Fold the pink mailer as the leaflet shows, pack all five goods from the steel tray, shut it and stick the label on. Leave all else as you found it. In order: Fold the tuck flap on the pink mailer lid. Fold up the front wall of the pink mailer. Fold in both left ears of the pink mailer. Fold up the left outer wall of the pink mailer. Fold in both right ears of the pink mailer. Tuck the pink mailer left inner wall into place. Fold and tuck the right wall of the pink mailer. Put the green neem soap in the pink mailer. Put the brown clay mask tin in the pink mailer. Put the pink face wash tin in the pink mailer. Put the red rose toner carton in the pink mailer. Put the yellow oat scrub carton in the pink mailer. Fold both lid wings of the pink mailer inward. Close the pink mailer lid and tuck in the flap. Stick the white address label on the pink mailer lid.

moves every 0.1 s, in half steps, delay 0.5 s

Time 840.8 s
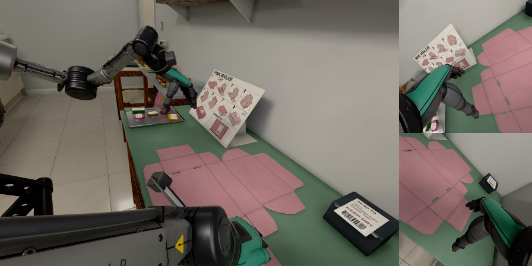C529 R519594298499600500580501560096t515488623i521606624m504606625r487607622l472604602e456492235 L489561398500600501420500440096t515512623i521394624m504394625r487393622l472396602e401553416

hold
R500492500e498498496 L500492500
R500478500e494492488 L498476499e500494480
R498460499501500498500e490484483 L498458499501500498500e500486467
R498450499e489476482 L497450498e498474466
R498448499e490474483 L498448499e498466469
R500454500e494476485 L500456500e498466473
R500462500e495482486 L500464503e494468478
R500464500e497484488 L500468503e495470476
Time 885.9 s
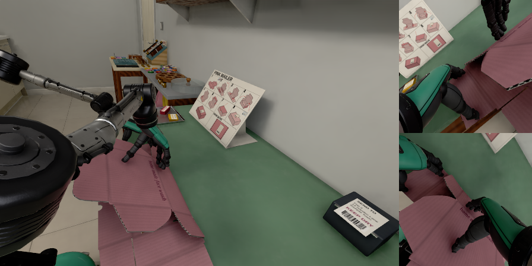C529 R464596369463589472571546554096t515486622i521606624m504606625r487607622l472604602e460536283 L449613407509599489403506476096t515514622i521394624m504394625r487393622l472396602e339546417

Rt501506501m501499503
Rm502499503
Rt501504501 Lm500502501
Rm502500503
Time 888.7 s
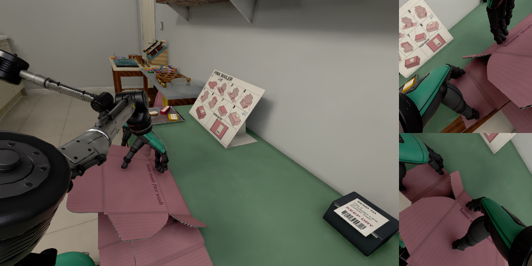C529 R462600368468591476573540555096t516491623i521606624m504606625r487607622l472604602e459539281 L449614407507599488403505476096t516513622i521394624m504393625r487393622l472396602e340546417

Rm502505501
hold
Rt500501500
Rt500500499m502505500
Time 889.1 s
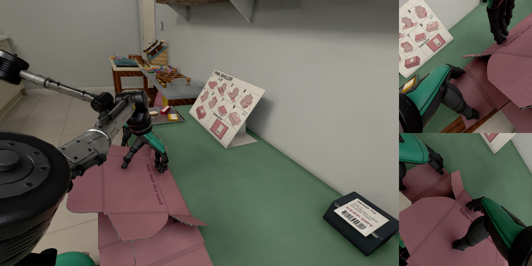C529 R462600368468591475573541555096t516492623i521606624m504606625r487607622l472604602e459539281 L449614407508599488403505476096t516513622i521394624m504393625r487393622l472396602e340546417

hold
Lm500506501
Rm502505500
hold
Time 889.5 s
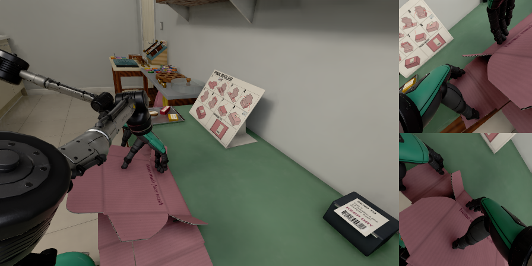C529 R462600368468591475573541555096t516492624i521606624m504606626r487607622l472604602e459539281 L449614407508599488403505476096t516513622i521394624m504393625r487393622l472396602e340546417

Rm502506501
Rt500498501
Rt500496500
Lt502495501
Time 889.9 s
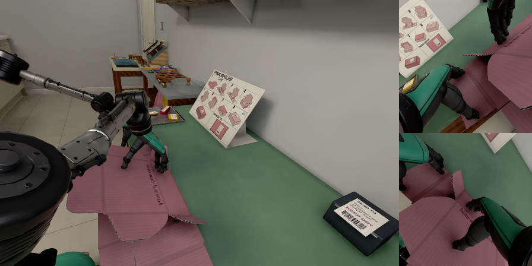C529 R462600368467591475573541555096t516492623i521606624m504606625r487607622l472604602e459539281 L449614407508599488403505476096t516513622i521394624m504394625r487393622l472396602e340546417

hold
Rm501506500
hold
hold
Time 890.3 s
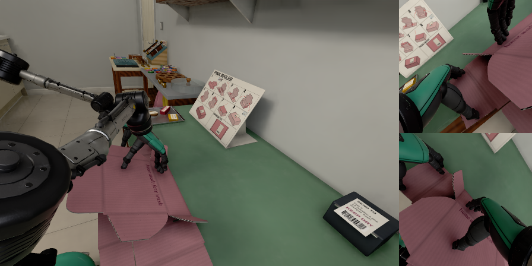C529 R462600368467591475573541555096t515490623i521606624m504606625r487607622l472604602e459539281 L449614407508599488403505476096t516513622i521394624m504394625r487393622l472396602e340546417

Rm501507500
hold
hold
R494494491e505492496
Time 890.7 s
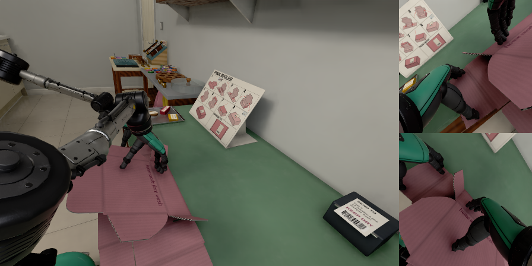C529 R462601368467591475573541555096t516488623i521606624m504606625r487607622l472604602e459539281 L449614407508599488403505476096t515513622i521394624m504394625r487393622l472396602e340546417

R492468484e514484488
R493448482
R493436480499500502500t499500500m500496500 Lm499504501
R490424467502500497500m499494500
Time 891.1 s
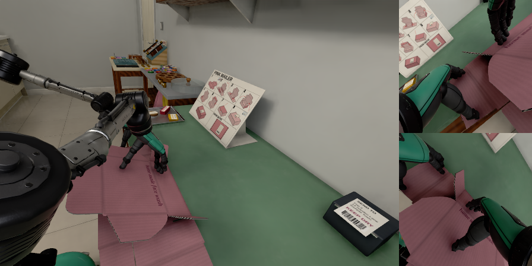C529 R462601368467591475573541555096t516488623i521606624m504606625r487607622l472604602e459539281 L449614407508599488403505476096t515513622i521394624m504394625r487393622l472396602e340546417

R482418454505500494500
R484414445508500489500m499497500
R486414442512498484500e521470433 Lm499503501
R491412443513498482500e517466435
